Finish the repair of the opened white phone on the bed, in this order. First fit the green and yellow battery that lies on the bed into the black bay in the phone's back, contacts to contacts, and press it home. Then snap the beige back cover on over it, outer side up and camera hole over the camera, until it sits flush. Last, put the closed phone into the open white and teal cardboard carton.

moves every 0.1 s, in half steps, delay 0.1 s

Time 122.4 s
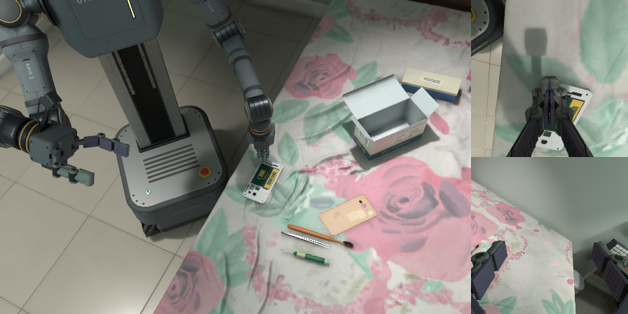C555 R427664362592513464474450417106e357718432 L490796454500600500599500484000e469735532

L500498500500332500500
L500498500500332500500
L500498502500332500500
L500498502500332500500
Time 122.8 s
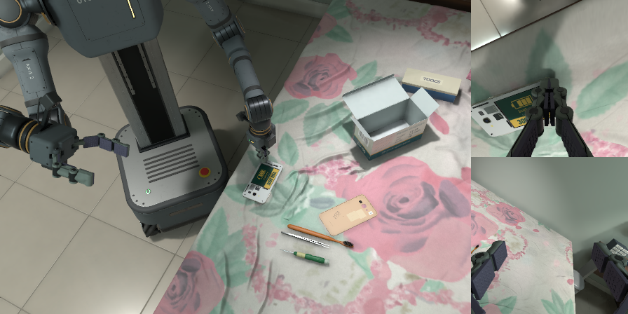C555 R427664362592513464474450417106e357718432 L491796454500600500566500575000e469735532

L500498502500334500500
L498498502500334500500
L498498502500332500500
L498498500500332500500
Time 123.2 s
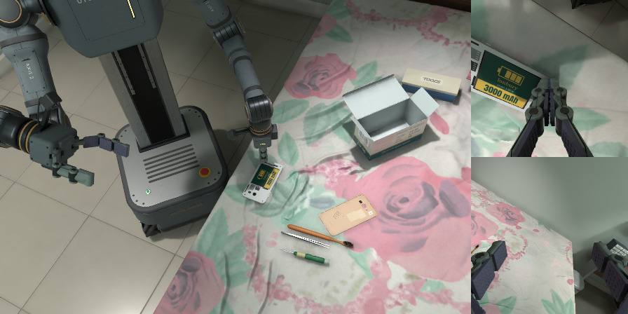C555 R427664362592513464474450417106e357718432 L491796454500600500482500598000e469735532

L500498500500332500500
L500498500500332498500
L500500502500342498500
L500504502500382498500
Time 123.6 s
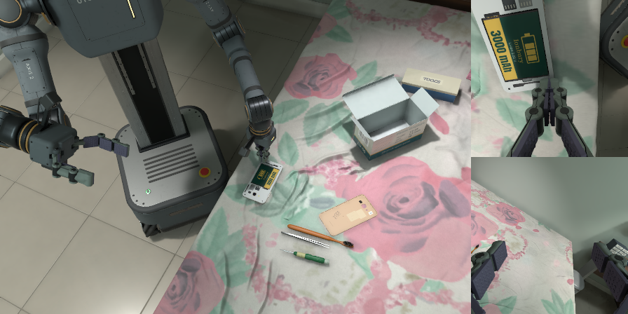C555 R427664362592513464474450417106e357718432 L491796454500600500412500547000e469735532

L500510502498440500500
L498510502498520500500
L498506502500588500500
L498504502500634500500
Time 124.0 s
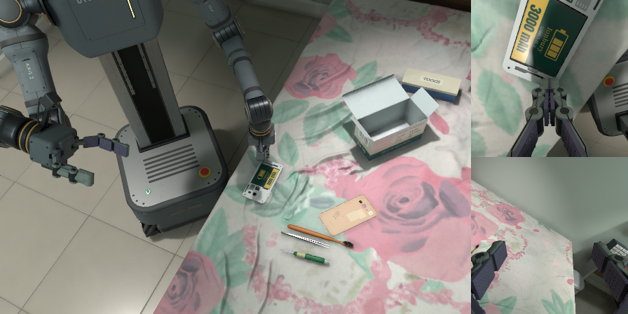C555 R427664362592513464474450417106e357718432 L491797454500600500400500504000e469735532

L498504502502656500500
L498504502502666500500
L498504502502668500500
L497504504502670502500
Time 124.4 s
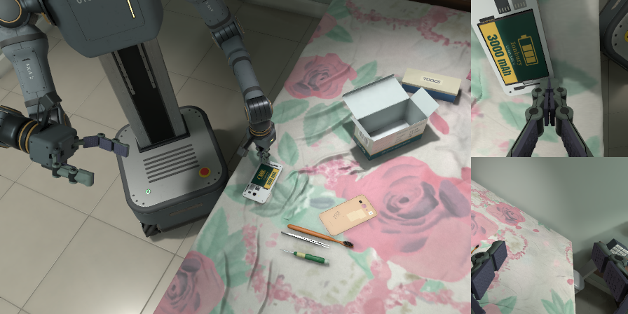C555 R427664362592513464474450417106e357718432 L491797454501600500422501563000e468735532

L497504504502670502500
L497504504502670502500
L497504504502670500500
L499504504502670500500
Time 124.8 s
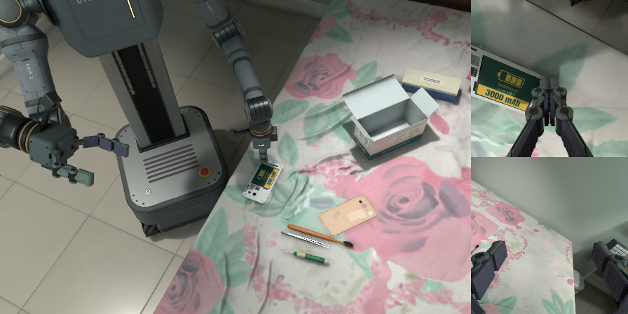C555 R427664362592513464474450417106e357718432 L491797453500600500511500599000e469735532

L499504504502670500500
L499504504502670500500
L499504504502670500500
L499504504500670500500
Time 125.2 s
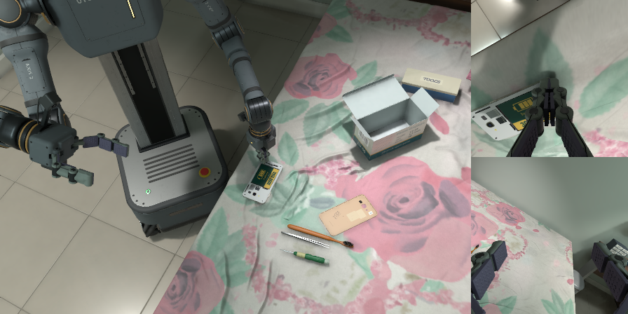C555 R427664362592513464474450417106e357718432 L491797453500600500585500553000e469735532

L499504504500670500500
L499504504500670500500
L499504504502670500500
L499504504502670498500
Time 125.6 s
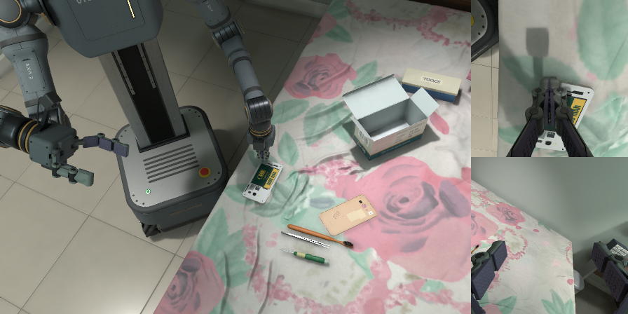C555 R427664362592513464474450417106e357718432 L490797453500600499594500467000e469735532

L499504504502670498500
L499504504500670500500
L499504504500670500500
L499504504500670500500
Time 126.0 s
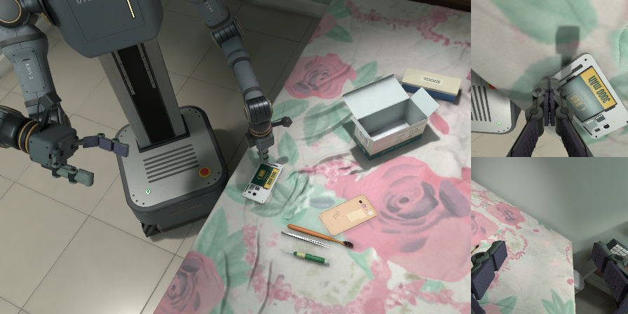C555 R427664362592513464474450417106e357718432 L490797453500600500533500406000e468735532

L499504504502670500500
L501504504502670500500
L501504504502662500500
L501504504500620500500
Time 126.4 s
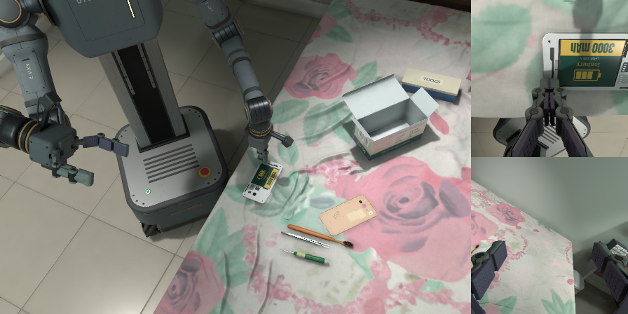C555 R427664362592513464474450417106e357718432 L490797453500600500447500415000e468735531

hold
L499504504500532500500
hold
hold
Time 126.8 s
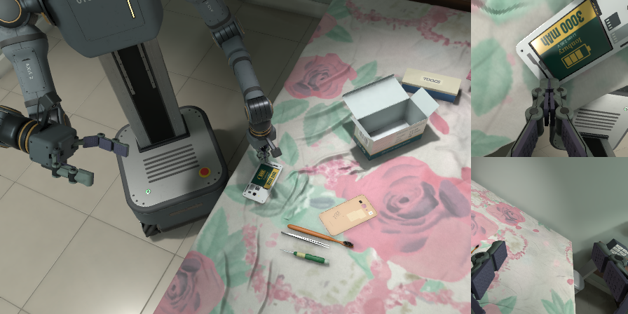C555 R427664362592513464474450417106e357718432 L490797453500600500412500452000e469735532

hold
L499488504
L499476504502494500500
L498474500500454500500
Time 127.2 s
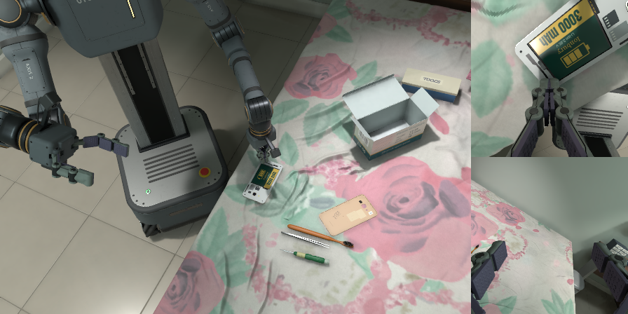C555 R427664362592513464474450417106e357718432 L490797454500600500411500453000e469735532

L497480495500410500500
L493490491500372500500
L490496486500354500500
L489498480500346500500
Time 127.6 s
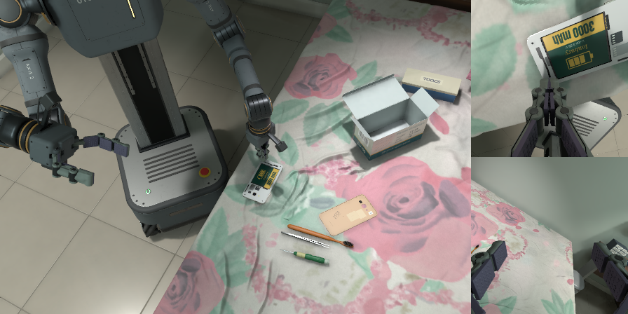C555 R427664362592513464474450417106e357718432 L490794453500600500434500425000e469735532

L486498473500344500500
L483498469500344500500
L479500464500344498500
L478500460500342498500
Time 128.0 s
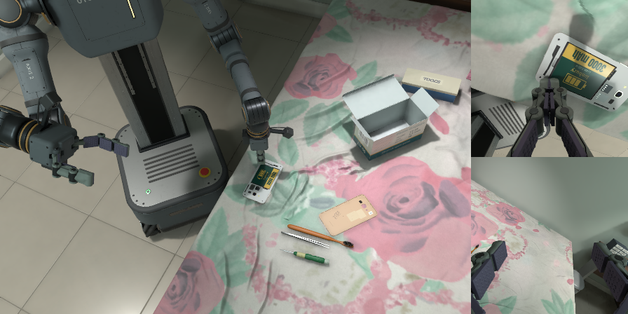C555 R427664362592513464474450417106e357718432 L488794449500600500510500401000e466736528

L476500458500342500500
L477498456498342500500
L475498455498342500500
L475498453500342500500
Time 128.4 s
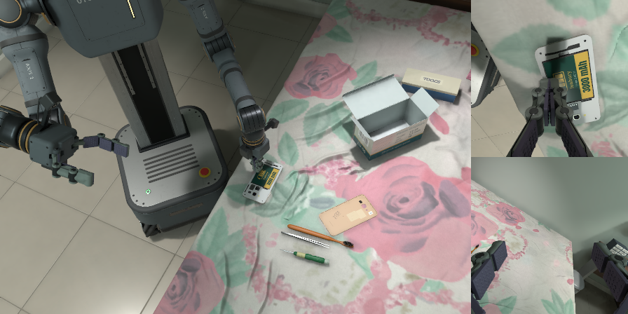C555 R427664362592513464474450417106e357718432 L485795443500600500581500442000e461738520

L475500453500342500500
L475500453500342500500
L475500455500340500500
L476498458498340500500
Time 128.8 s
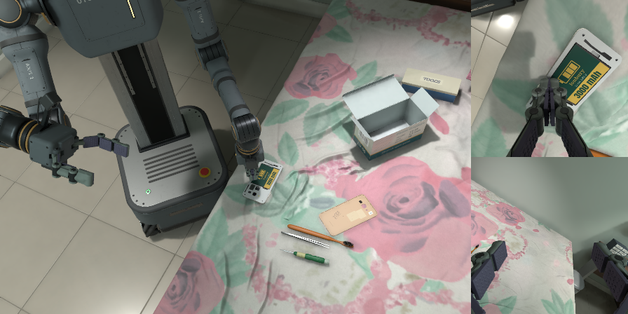C555 R427664362592513464474450417106e357718432 L481795436500600500597500522000e456739513

L478498460498342500500
L480498462498342500500
L483498467500342500500
L485498469500342500500
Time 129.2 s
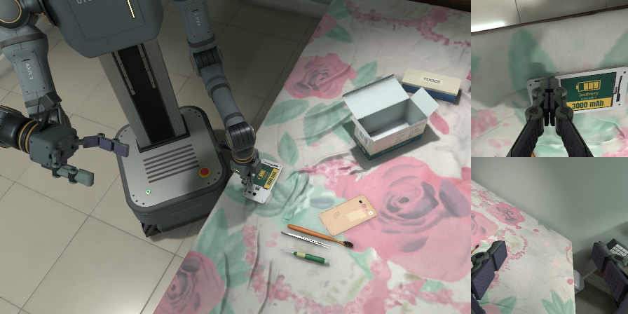C555 R427664362592513464474450417106e357718432 L478795430500600500556500583000e452738506

L488498476500344500500
L489498482498344500500
L492500489498344500500
L495498493498344500500
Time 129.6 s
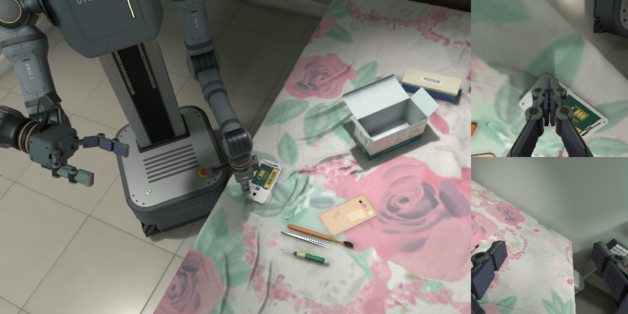C555 R427664362592513464474450417106e357718432 L476795425500600500466500594000e450738502

L498498498500344500500
L500498500500346500500
L500498502500352500500
L500498502500392500500
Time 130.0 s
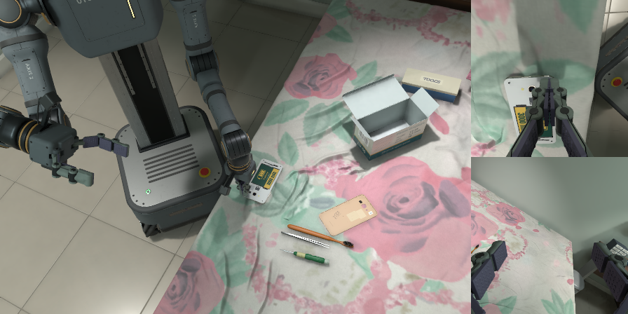C555 R427664362592513464474450417106e357718432 L475795424500600500407500538000e450737501

L500498502500436500500
hold
hold
L500498500
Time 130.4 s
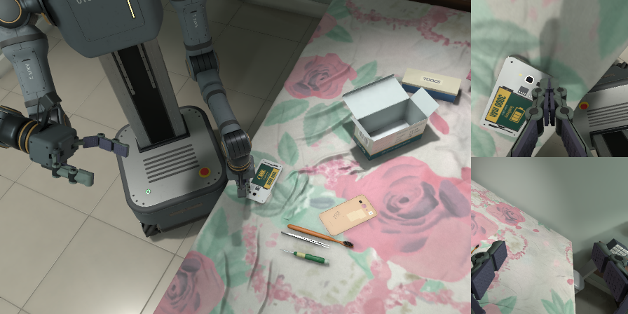C555 R427664362592513464474450417106e357718432 L475795424500600500400500492000e450737501

hold
hold
L500504500
L498508498498500498500
L498512498
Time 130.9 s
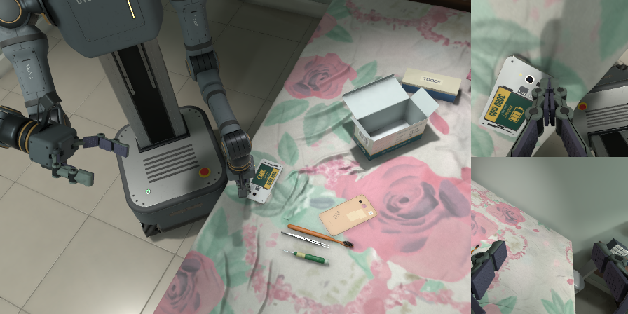C555 R427664362592513464474450417106e357718432 L475795424500600500400500491000e450737501

L498512500498508498500
L500508500500548500500
L500504500500598500500
L500502500500636500500
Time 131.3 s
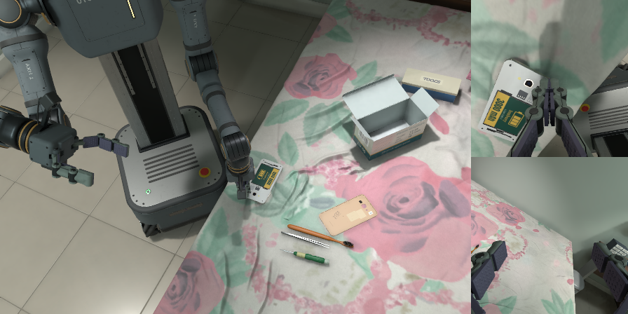C555 R427664362592513464474450417106e357718432 L475797423501600500400501496000e450737501

L500502502500658500500
L500502502500664500500
L500502502502668498500
L500502502502668498500
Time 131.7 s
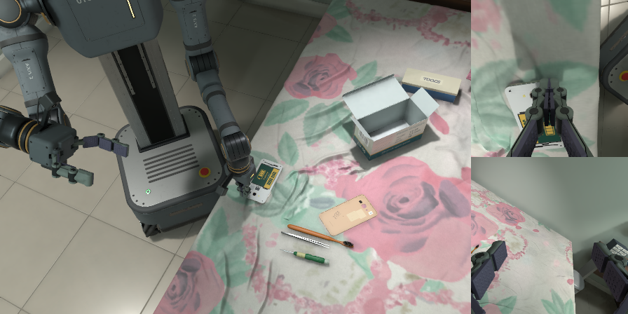C555 R427664362592513464474450417106e357718432 L475797423500600499425501566000e450737501

L500502502502668498500
L500502502502668500500
L502500502500670500500
L502500502500670500500
